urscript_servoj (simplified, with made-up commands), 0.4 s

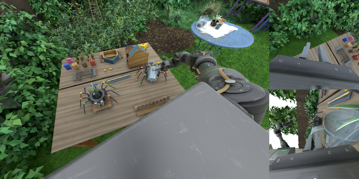R joints 54 55 -89 38 -37 89 90, 514 -472 229, 25 95 -17, 28 -24 -93, 7. L joints 127 25 -141 109 -71 -19 30, 618 384 449, 53 49 -69, 68 -73 0, 28. Torso joints 916. Base. Camera 110 -36 798, 46 -28 -84, -51 -86 0
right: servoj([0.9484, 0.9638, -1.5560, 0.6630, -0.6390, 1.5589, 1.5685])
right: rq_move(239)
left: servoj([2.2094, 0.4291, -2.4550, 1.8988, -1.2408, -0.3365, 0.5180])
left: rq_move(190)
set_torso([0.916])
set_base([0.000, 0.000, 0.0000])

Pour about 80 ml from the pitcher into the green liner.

right: servoj([0.9420, 0.9753, -1.5428, 0.6882, -0.6462, 1.5323, 1.5478])
right: rq_move(243)
left: servoj([2.2106, 0.4297, -2.4550, 1.9016, -1.2418, -0.3372, 0.5201])
set_base([0.000, 0.000, 0.0004])
